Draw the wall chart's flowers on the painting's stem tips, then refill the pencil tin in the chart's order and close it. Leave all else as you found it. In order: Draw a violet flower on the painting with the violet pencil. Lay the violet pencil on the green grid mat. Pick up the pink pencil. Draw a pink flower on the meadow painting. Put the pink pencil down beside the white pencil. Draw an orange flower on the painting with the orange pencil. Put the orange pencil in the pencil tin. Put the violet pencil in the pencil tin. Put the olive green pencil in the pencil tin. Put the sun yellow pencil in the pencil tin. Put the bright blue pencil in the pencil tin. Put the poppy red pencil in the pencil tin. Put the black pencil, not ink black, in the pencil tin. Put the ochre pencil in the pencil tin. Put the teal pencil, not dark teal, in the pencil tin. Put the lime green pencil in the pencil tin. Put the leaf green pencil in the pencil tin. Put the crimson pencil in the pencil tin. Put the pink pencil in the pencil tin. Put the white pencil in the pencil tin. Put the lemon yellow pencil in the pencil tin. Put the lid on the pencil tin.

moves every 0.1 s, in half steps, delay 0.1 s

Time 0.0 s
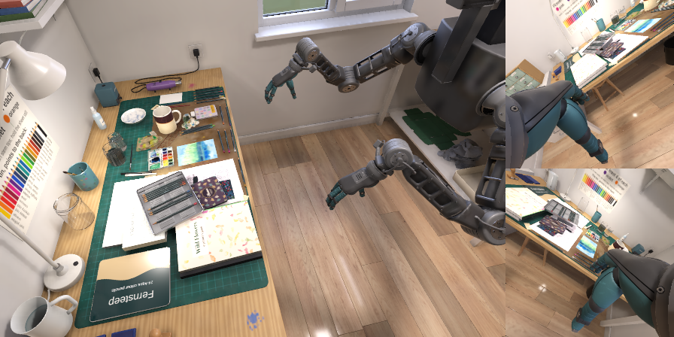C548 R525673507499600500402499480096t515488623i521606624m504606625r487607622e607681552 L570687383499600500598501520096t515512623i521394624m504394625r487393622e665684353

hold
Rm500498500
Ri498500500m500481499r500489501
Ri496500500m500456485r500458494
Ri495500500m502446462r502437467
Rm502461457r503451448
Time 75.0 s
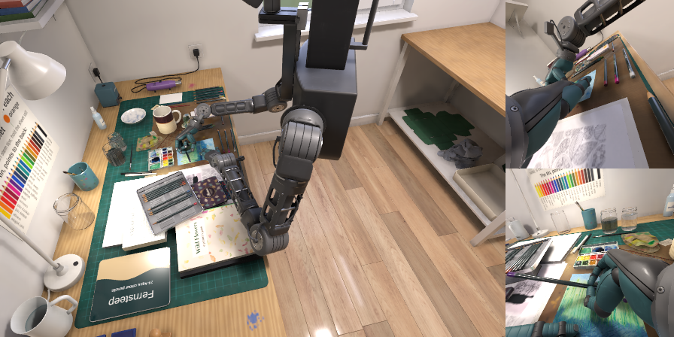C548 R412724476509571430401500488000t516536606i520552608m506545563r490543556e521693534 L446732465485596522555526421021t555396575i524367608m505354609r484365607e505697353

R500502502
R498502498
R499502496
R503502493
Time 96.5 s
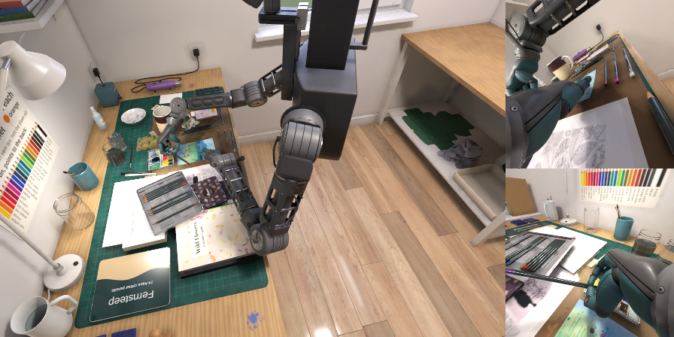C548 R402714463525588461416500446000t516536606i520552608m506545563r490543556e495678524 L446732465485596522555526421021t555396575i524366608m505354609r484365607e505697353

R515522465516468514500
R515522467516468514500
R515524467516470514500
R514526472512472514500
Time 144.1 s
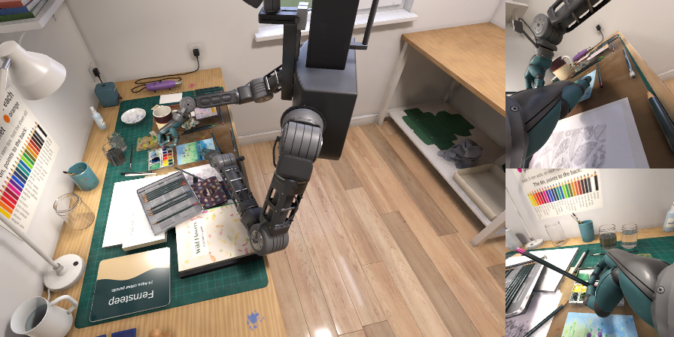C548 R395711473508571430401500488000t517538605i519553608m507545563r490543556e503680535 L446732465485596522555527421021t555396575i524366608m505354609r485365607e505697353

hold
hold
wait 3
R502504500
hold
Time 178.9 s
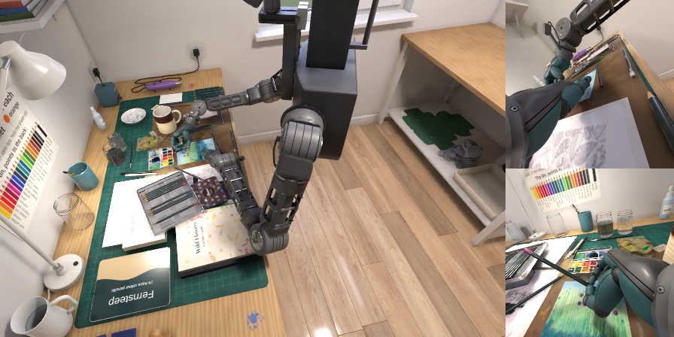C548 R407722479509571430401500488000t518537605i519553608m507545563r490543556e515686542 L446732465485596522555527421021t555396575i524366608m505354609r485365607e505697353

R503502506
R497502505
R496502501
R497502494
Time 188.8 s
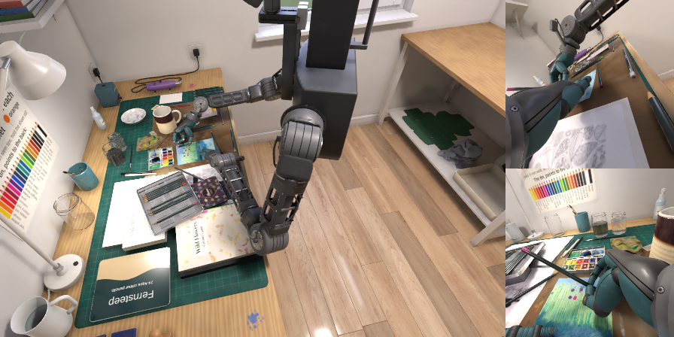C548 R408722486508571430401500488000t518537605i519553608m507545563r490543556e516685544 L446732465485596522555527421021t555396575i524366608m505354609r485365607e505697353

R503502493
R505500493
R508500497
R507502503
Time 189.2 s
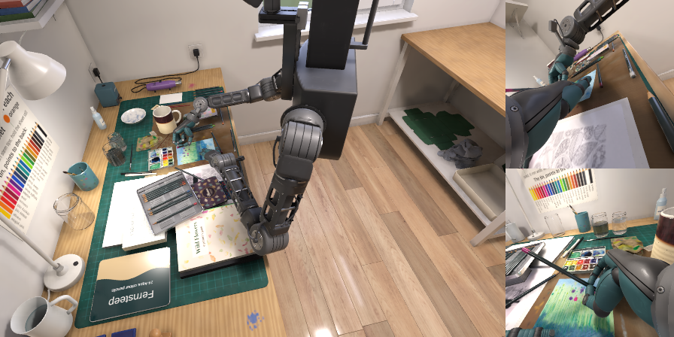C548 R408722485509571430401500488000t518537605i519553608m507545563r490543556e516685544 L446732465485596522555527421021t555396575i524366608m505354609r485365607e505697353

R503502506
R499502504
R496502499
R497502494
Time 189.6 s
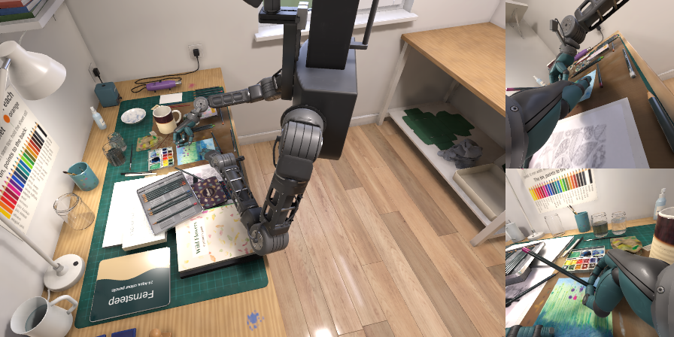C548 R407722486508571430401500488000t518537605i519553608m507545563r490543556e516685544 L446732465485596522555527421021t555396575i524366608m505354609r485365607e505697353

R503500493
R507500495
R508502499
R507502503
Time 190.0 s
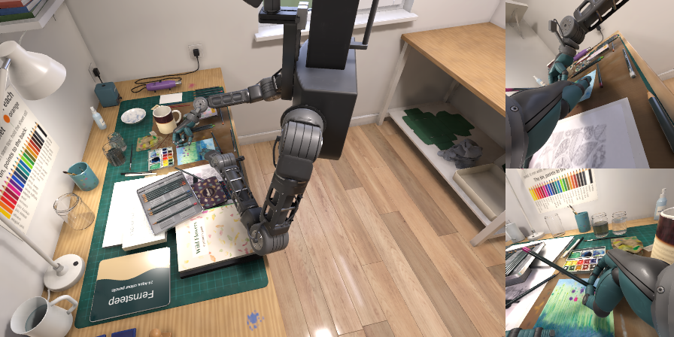C548 R408722485509571430401500488000t518537605i519553608m507545563r490543556e516685544 L446732465485596522555527421021t555396575i524366608m505354609r485365607e505697353

R503502506
R499502504
R496500499
R497500494
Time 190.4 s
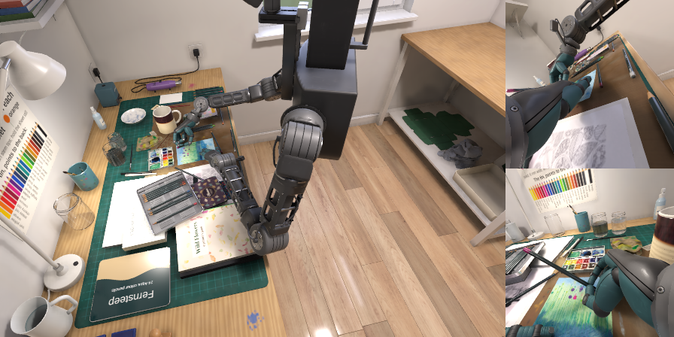C548 R407722486508571430401500488000t518537606i519553608m507545563r490543556e516685544 L446732465485596522555527421021t555396575i524366608m505354609r485365607e505697353

R503502491
R507502493
R506502497
R503502504
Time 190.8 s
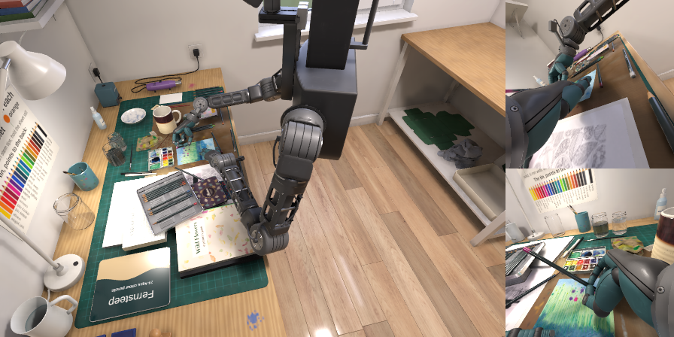C548 R408722485509571430401500488000t518537606i519553608m507545563r490543556e516685544 L446732465485596522555527421021t555396575i524366608m505354609r485365607e505697353

hold
hold
hold
R502498500
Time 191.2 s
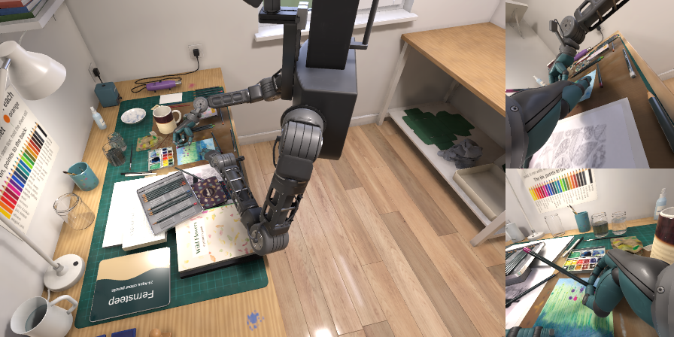C548 R408722486509571430401500488000t518537606i519553608m507545563r490543556e516685544 L446732465485596522555527421021t555396575i524366608m505354609r485365607e505697353

R502494500
hold
hold
hold
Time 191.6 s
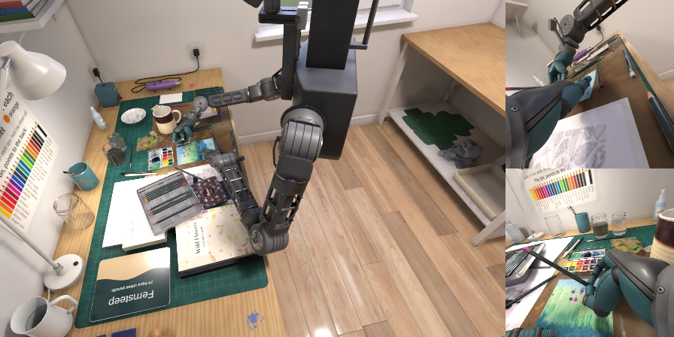C548 R408721486508571430401500488000t518537606i519553608m507545563r490543556e516685544 L446732465485596522555527421021t555396575i524366608m505354609r485365607e505697353

R498504498
R493504497
R495504497
R499504496
R506504497
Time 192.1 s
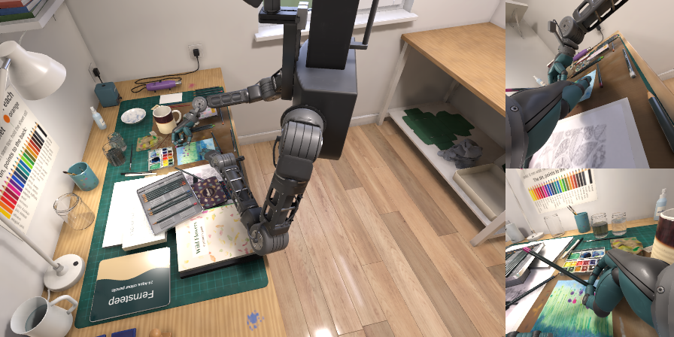C548 R406722485509571430401500488000t518537606i519553608m507545563r490543556e515685543 L446732465485596522555527421021t555396575i524366608m505354609r485365607e505697353

R508502497
R508502501
R507502503
R503500506
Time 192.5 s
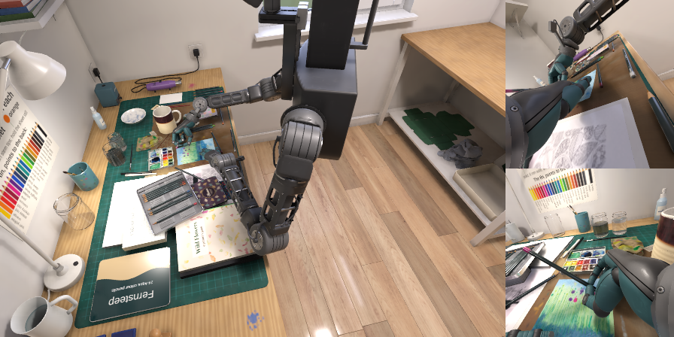C548 R407722485508571430401500488000t518537606i519553608m507545563r490543556e516685544 L446732465485596522555527421021t555396575i524366608m505354609r485365607e505697353

R499502504
R496502499
R497500492
R503500491
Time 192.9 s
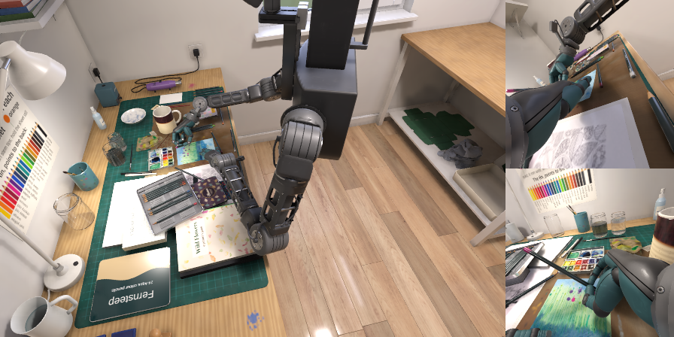C548 R407722486509571430401500488000t518537606i519553608m507545563r490543556e515685543 L446732465485596522555527421021t555396575i524366608m505354609r485365607e505697353

R507502493
R510502498
R509502505
R503502508
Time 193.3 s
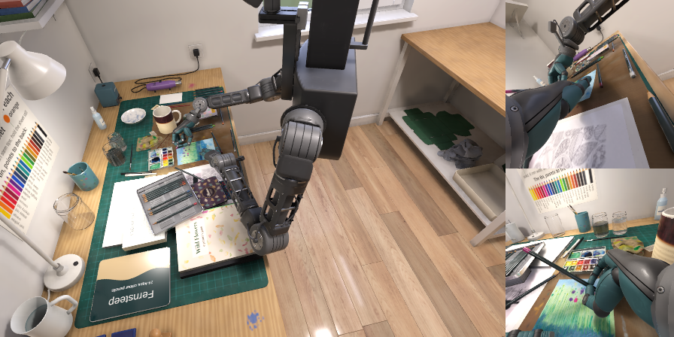C548 R407722485508571430401500488000t518537606i519553608m507545563r490543556e516685544 L446732465485596522555527421021t555396575i524366608m505354609r485365607e505697353

R497502505
R494500499
R495500493
R502502490
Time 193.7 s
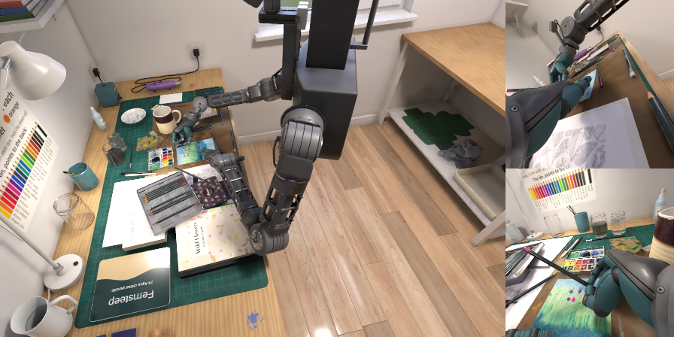C548 R407722486509571430401500488000t518537606i519553608m507545563r490543556e515685543 L446732465485596522555527421021t555396575i524366608m505354609r485365607e505697353

R509502491
R512502500
R509500507
R504500510
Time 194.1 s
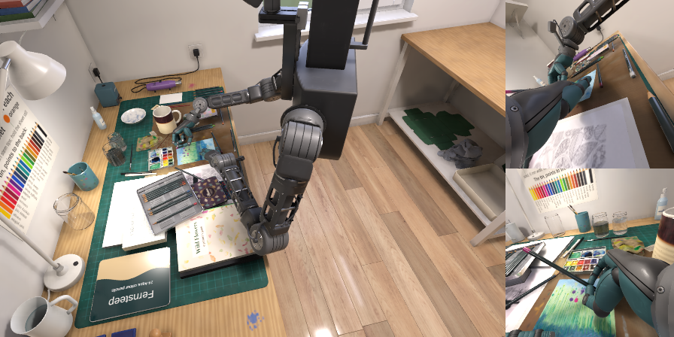C548 R408722485508571430401500488000t518537606i519553608m507545563r490543556e516685544 L446732465485596522555527421021t555396575i524366608m505354609r485365607e505697353

R495502507
R492502499
R495500491
R502502488
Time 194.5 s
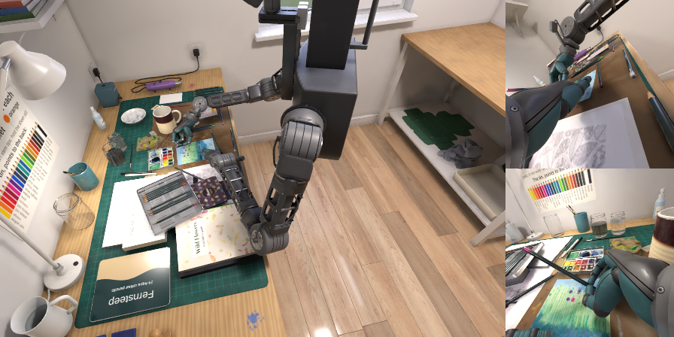C548 R406722486509571430401500488000t518537606i519553608m507545563r490543556e515685543 L446732465485596522555527421021t555396575i524366608m505354609r485365607e505697353

R509502491
R514502498
R511502508
R504500512
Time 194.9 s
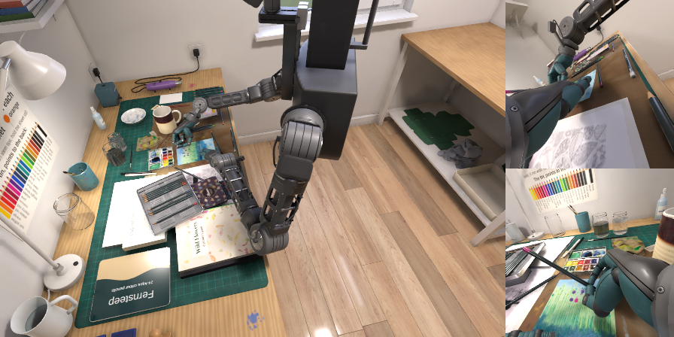C548 R408722485508571430401500488000t518537606i519553608m507545563r490543556e516685544 L446732465485596522555527421021t555396575i524366608m505354609r485365607e505697353

R495500509
R490502500
R492502489
R502502486
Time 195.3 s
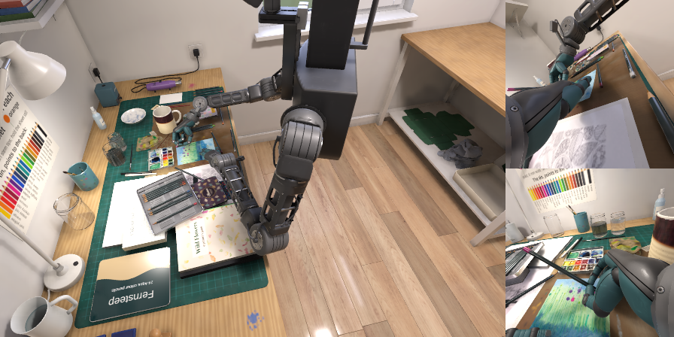C548 R406722486509571430401500488000t518537606i519553608m507545563r490543556e515685543 L446732465485596522555527421021t555396575i524366608m505354609r485365607e505697353

R511500490
R514502500
R511502508
R503502508
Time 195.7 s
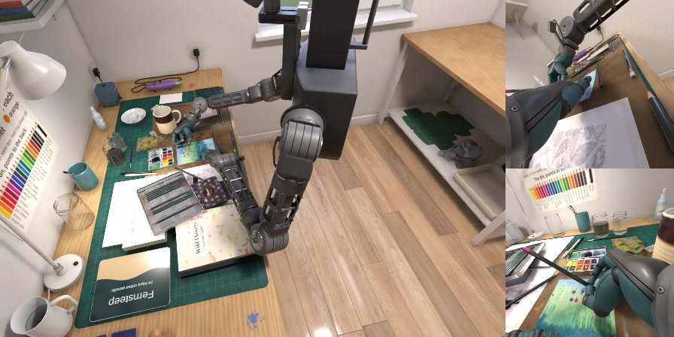C548 R408722485508571430401500488000t518537606i519553608m507545563r490543556e516685544 L446732465485596522555527421021t555396575i524366608m505354609r485365607e505697353

R495500505
R494500499
R497500494
R503502491
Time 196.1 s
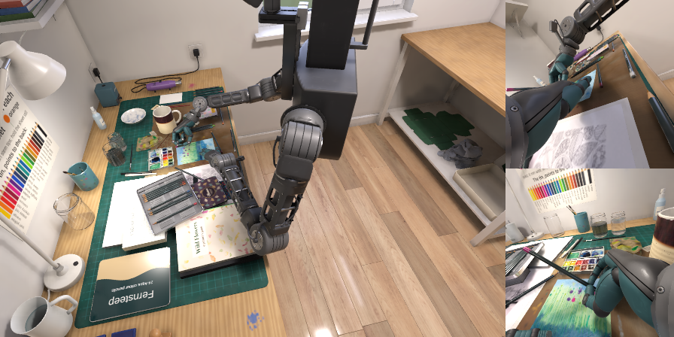C548 R407722486509571430401500488000t518537606i519553608m507545563r490543556e515685543 L446732465485596522555527421021t555396575i524366607m505354609r485365607e505697353

R505502495
R508502499
hold
R502502502
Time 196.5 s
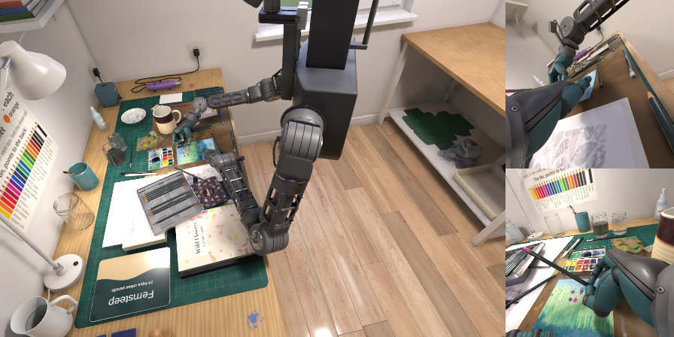C548 R407722485509571430401500488000t518537606i519553608m507545563r490543556e516685544 L446732465485596522555527421021t555396575i524366608m505354609r485365607e505697353

R500502502
R498500500
R500500498
R504502497
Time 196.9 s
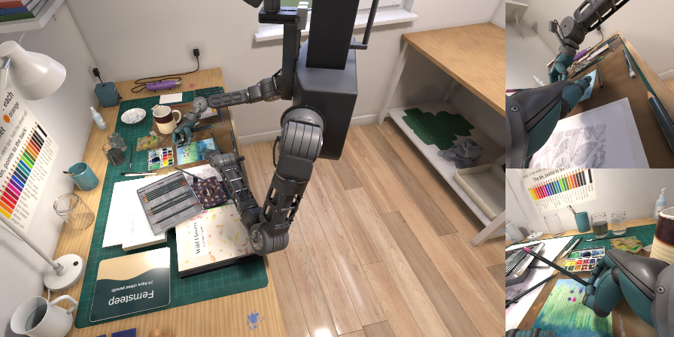C548 R407722486508571430401500488000t518537606i519553608m507545563r490543556e515685543 L446732465485596522555527421021t555396575i524366607m505354609r485365607e505697353

R506502499
R506498499
R504494499
R502492498
